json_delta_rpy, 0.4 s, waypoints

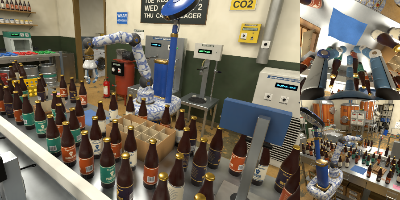R 453 -187 281, -1 0 -100, 16 99 0, 22, tips 0 -19 147, 17 9 147, -17 9 147. Base. Camera 1249 888 632, -77 -54 -34, -59 80 5

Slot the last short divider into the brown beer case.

{"arm": {"position": {"x": 0.1, "y": -0.4, "z": -0.1}, "rotation": {"roll": 0.1, "pitch": 0.0, "yaw": 0.0}, "thumb": {"thumb_x": 0.0, "thumb_y": 0.1, "thumb_z": 0.0}, "index": {"index_x": -0.3, "index_y": -0.1, "index_z": -0.1}, "middle": {"middle_x": 0.4, "middle_y": 0.2, "middle_z": -0.6}}, "base": {"forward": 6.4, "left": -94.1, "turn_left": 0.0}}
